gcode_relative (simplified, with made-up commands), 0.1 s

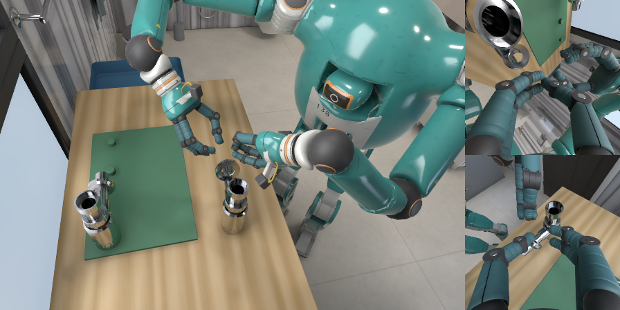R 477 -196 990, 1 75 -66, 100 -1 1, 22, tips 0 -21 145, 12 18 146, -12 19 146. L 453 -142 989, -10 -77 -63, 27 -63 73, 0, tips 0 6 143, 12 -5 145, -12 -5 145. Base. Camera 853 57 1508, -56 -30 -77, -55 83 7

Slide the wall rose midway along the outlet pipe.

T1 G91 G1 X-5.7 Y-13.6 Z-1.0 A0.8 B-0.1 C-0.3 S23.0
T1 M100 (index) 0.0 1.1 0.0
T2 G91 G1 X-2.9 Y-2.9 Z0.2 A1.0 B1.1 C1.3 S0.0
T2 M100 (thumb) 0.0 -1.1 0.0
T2 M100 (index) 0.0 1.1 -0.5
T2 M100 (middle) 0.0 1.2 0.0
